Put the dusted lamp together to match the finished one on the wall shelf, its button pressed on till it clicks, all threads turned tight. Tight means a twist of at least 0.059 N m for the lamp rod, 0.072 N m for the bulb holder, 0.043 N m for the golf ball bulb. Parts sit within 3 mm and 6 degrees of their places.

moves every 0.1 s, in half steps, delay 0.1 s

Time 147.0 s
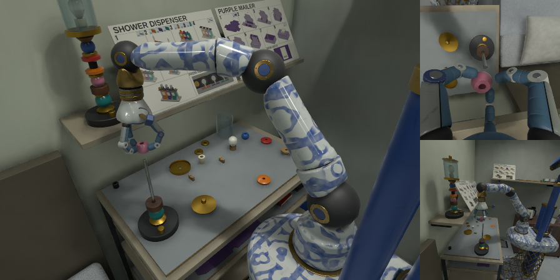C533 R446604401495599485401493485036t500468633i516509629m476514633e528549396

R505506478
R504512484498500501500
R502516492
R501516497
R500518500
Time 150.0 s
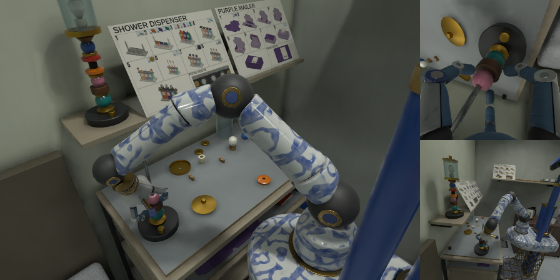C533 R447650397515588544403521489057t500463639i531518638m468518639e509557383

Rt500502499
Rt500501500
hold
hold
R495490489t500502497i499499499m501499499
R490478476t500503499i496498499m504498499
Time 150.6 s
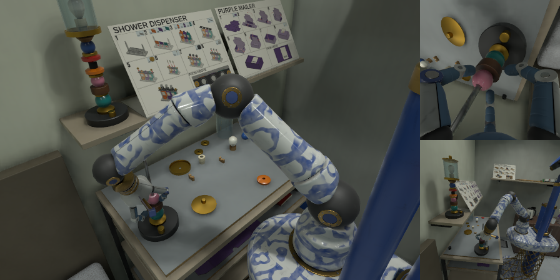C533 R447650397515588544403521489057t500464639i532518639m468519639e509557383

R486462462t500501499i498499498m501499498
R484448454500502500500i499500500m501499500e497496483
R489444467497508502500t500502500i496498499m503498499e502496492
R496450493492516502500t500500499i501501500m499501500
R506454522487528506500t500501500i498499499m502499499
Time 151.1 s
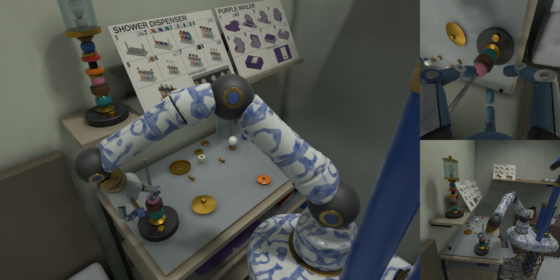C533 R443639388515589543402520491052t500466637i529517637m471517637e509556379

R515458545482538509500t500499499i501501498m499501498
R520464560479546512500t500501499i500500499m501500499
R521470565479550515500t500504497i496498498m504498498
R523476568480550517500t500500499i501500499m499500499
R524482570481550519500
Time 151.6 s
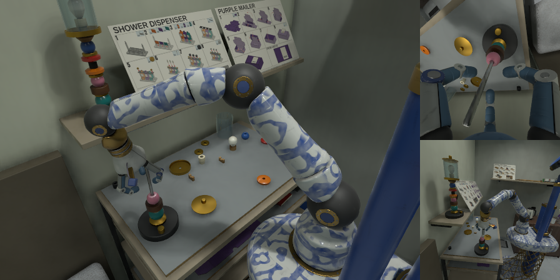C533 R447628399517596521404512525048t500468635i528516636m472516636e516553386

R525490572482550520500
R526498573486550523500
R528508577490550522500t500499500
R533518578491550524500
R535528581494550525500
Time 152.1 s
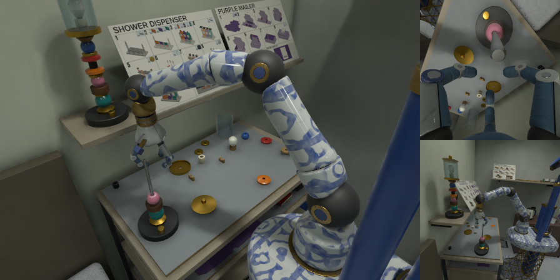C533 R454627419503600501426501567051t500466635i529517635m471517635e529549395

R539536584497552525500
R540546588501552525500
R543554593504552526500e540496523
R542558596506550525500
R540560600507550524500
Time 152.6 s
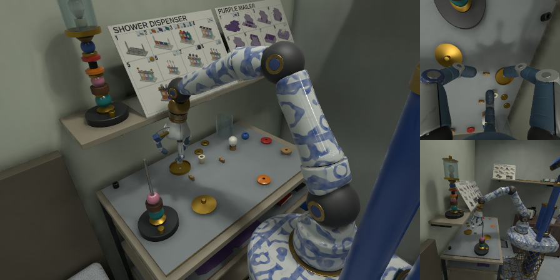C533 R464638443480598504468489594052t500466635i529517635m471517635e540546400

R533558601512552523500
R530556603513552522500
R527554603512550521500
R524554605512552516500
R521556604512552512500
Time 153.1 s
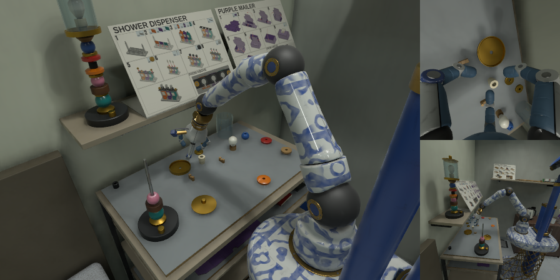C533 R473654472467591526520480596052t500466635i529517635m471517635e542551409

R521558600511548507500
R519556589508542502500
R514550573506534499500
R503536552503520498500
R494522532502508499500
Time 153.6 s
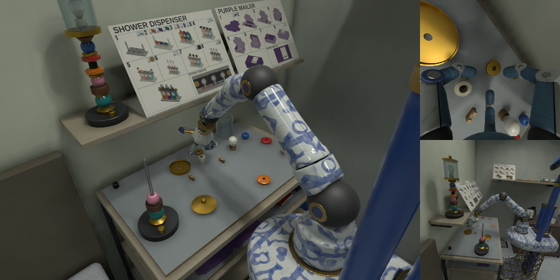C533 R479669499477587544559477577052t500466635i529517635m471517635e528565416

R492510514502502499500
hold
hold
R500500500
R499502503
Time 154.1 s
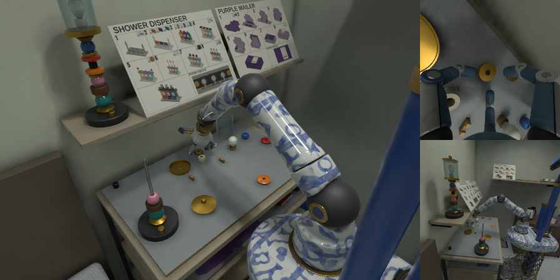C533 R479672503480587545562476575052t500466635i529517635m471517635e525570418

R497506514
R492512526
R491520524
R495524515t500502498i499499498m501499498
R497518507t500503499i497498499m503498499
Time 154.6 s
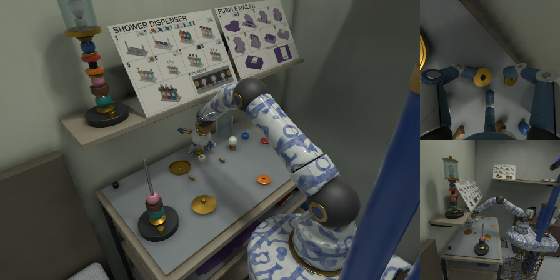C533 R477675507480587545562476575052t500466635i529517635m471517635e525575421

R499510503t500502498i498499498m502499498
Rt500501500i498499499m502499499
R502502499t500503499i496498498m504498498
Ri496498499m504498499
R500502500t500504499i495497498m505497498
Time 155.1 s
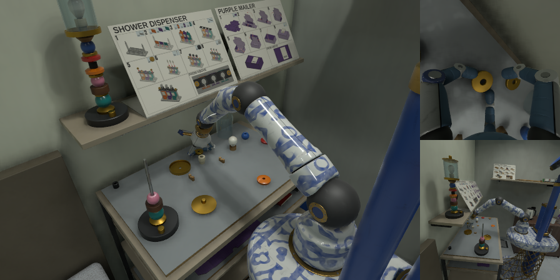C533 R477678508480587545562475575045t500469633i526515632m474515632e524577422

Rt500504499i496498499m505496498
Rt500505498i495497497m507494496
Rt500506497
hold
Ri499500500
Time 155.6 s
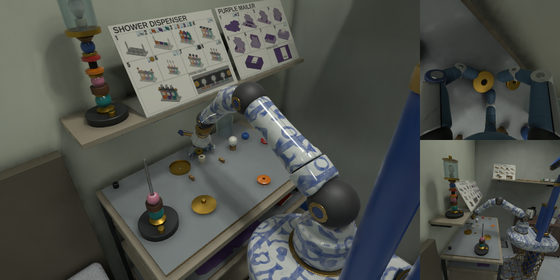C533 R477678508480587545562476575039t500469633i519511629m476516632e524577422

hold
hold
R502486492502498499500
R501470483503494501500m505491496
R497452464506480506500
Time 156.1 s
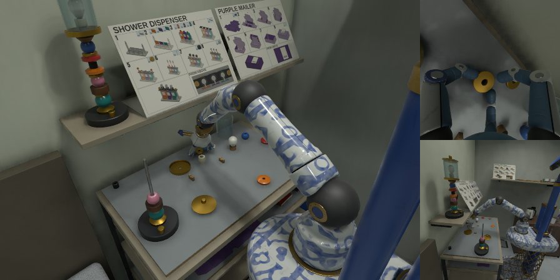C533 R477676507479587546561475576038t500470633i518511629m476517632e524576421

R492440444510466508500
R486428427509456506500
R480424414506448506500
R478424406502444503500
R477426404499444498500
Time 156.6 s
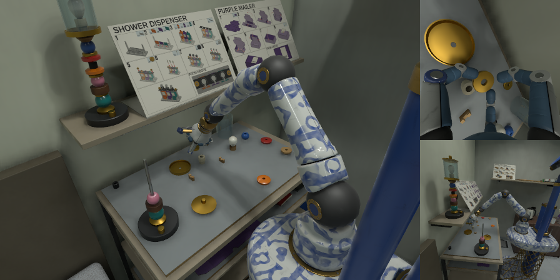C533 R473658488458581540531471591038t500469633i518511629m475516632e540558416

R476430402498444497500
R475434401496444498500e571482497
R477434400496444498500e561488496
R477434400498444497500e548492494
R477434400498444497500
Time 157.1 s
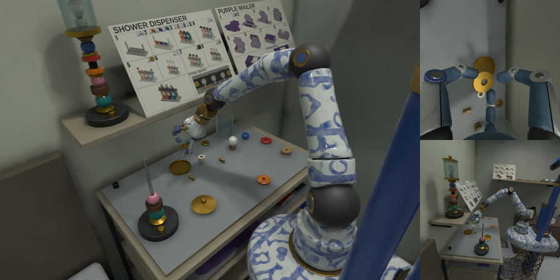C533 R466640460446583514481471594038t500469633i518511629m475516632e559550412

R476432402498444497500
R474430403498444497500
R471428403498442497500
R469426407498440497500
R466426409498440497500
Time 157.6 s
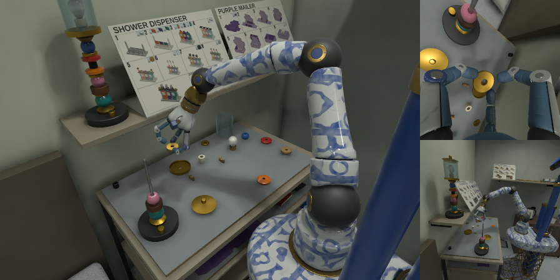C533 R459621432449585487435472571038t500469633i518511629m475516632e564548409

R459428410498438497500
R456434412498438497500e438528526
R457450425498444497500e430532524
R462466441499454498500m505491496e432530515
R474488462499470498500
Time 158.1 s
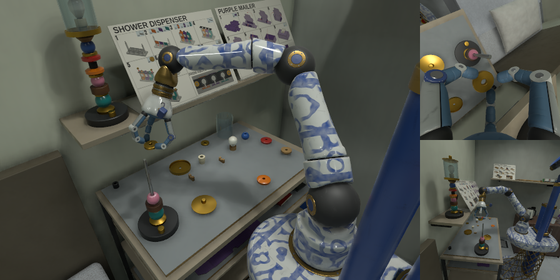C533 R448604409467587463407475526038t500469633i518511629m475516632e551553414

R488506479500486500500
R496508493500494500500
hold
hold
hold
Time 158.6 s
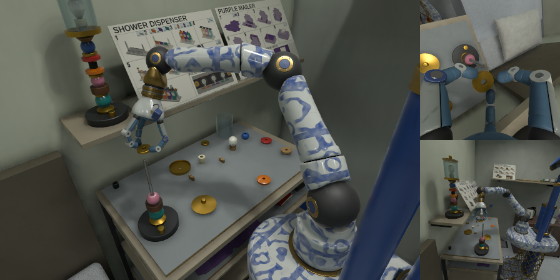C533 R446605405471587459404476516039t500469633i518511629m475516633e544556415

R502498487498500501500
R503500475
R506504471498500501500
R505508474498500504500
R503512482
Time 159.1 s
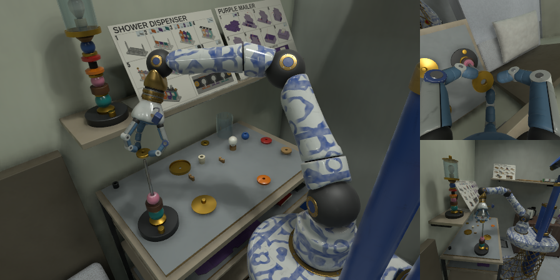C533 R446605400470586458405475516039t500469633i518511629m475516633e545554414

R503516493
R500518500
R500518500
R499520498506500494500
R499520498513502490500
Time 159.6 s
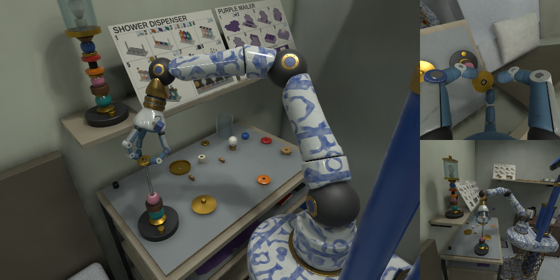C533 R447610398470586458405475516039t500469633i518511629m475516633e547555415

R498520497519502489500
R498520497522500487500
R498522497526500484500
R498524497530502480500
R498524497533502478500
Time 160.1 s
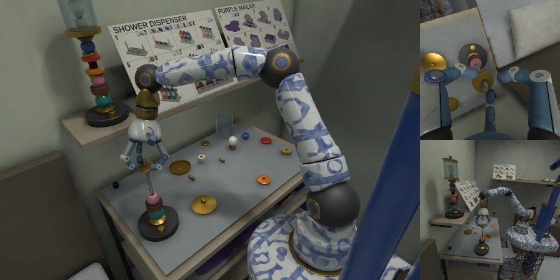C533 R446617398482596476402485513039t500469633i518511629m475516633e540552408

R497526495536502478500
R498528497538502477500
R498530497540502473500e439514465
R498532497542502472500
R498536497542502472500
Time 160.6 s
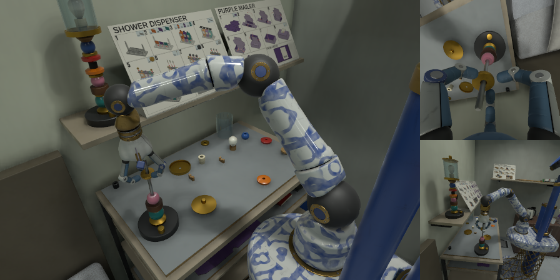C533 R446625398506599511401504512039t500469633i518511629m475515633e525552398

R498538497542500472500
R499546498539500476500
R499558498526502484500
R502566499512500493500
R502556499
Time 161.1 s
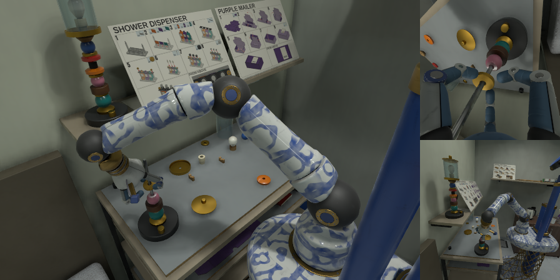C533 R447638398525588540404520517039t500469633i518511629m475515633e509560389

R502538499502500499500t500505498m505494497
R500520500t500502499m501498499
R500506500t500499501m499500500
Ri501501500
Rt500498502i502501500m498501500
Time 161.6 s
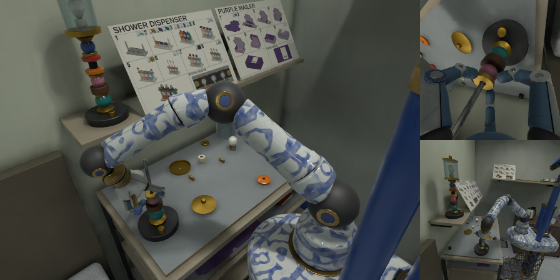C533 R447646398526588541404520517039t500469633i518511629m474515633e506564389

Rt500496505i510505506m495503504
Rt500498502i510506507
Rt500498501i509505506
Rm499500501
hold
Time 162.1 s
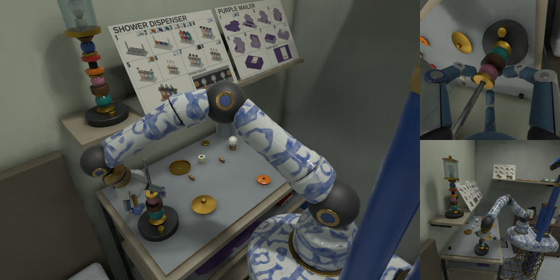C533 R447645398526588541404520517053t500465637i529517636m469518636e506564389

hold
hold
R494490490t500497504i505503506m496502506
R485478479t500494508i506503508m495503508e491506494
R476462468t500494506
R473452463t500497503i502501502
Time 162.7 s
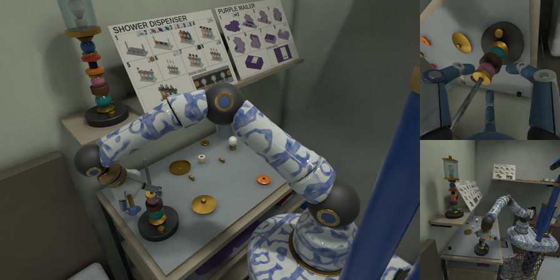C533 R444642395526588541404520517065t500460643i535521643m464520643e505564388

R487458459498498501500
R508472463499496503500
R541492468498494504500
R572512473494492506500
R599524489491490508500
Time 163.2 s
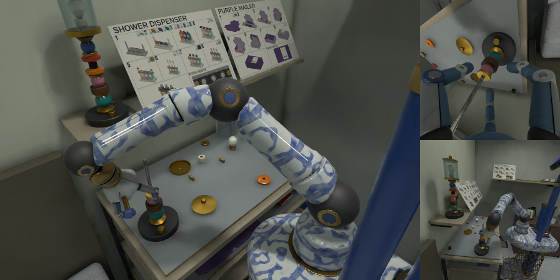C533 R447635385522589540403518513067t500458644i536521644m464521644e507560383

R613530509487492510500e605430523
R615532531483496510500e611438521
R610532550482498509500
R604530563481500507500
R599530571481502507500
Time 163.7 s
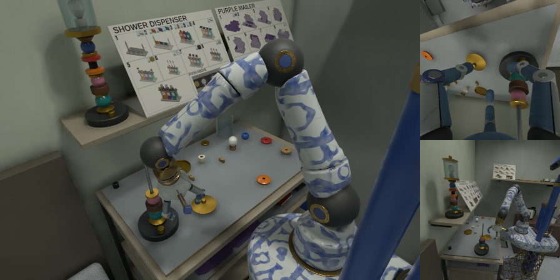C533 R477644392510595530401509506067t500458644i536521644m464521644e535542387

R594530578481502507500
R591530581483502506500
R590530583483504506500e558494511
R590530583483504506500e555502525
R590530583484502508500e554508535
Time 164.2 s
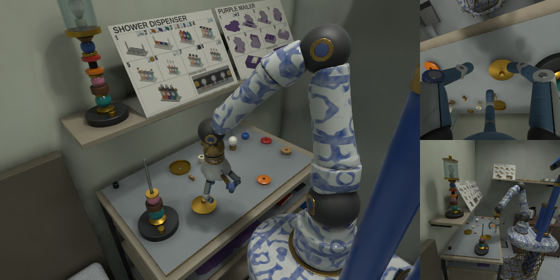C533 R502653413504599513400503507067t500458644i536521644m464521644e556536385

R590530583484502508500
R592530582485502507500
R591530581485502507500
R593530579485504507500
R590530579485504507500e579548557
